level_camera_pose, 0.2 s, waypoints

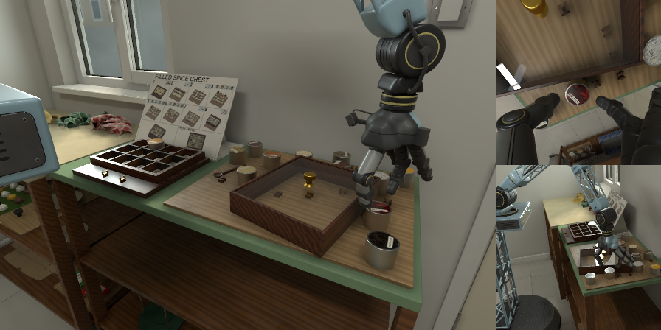R 281 288 528, 2 100 1, 84 -3 54, 66, tips 0 -46 176, 30 125 157, 0 43 178, -30 125 157. Base. Camera 381, 0 40 92, 100 0 0
R570572382502600501584497554066t500500500i500500500m500500500r500500500 B500500500

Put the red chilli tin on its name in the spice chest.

R570575381502600501584497554066
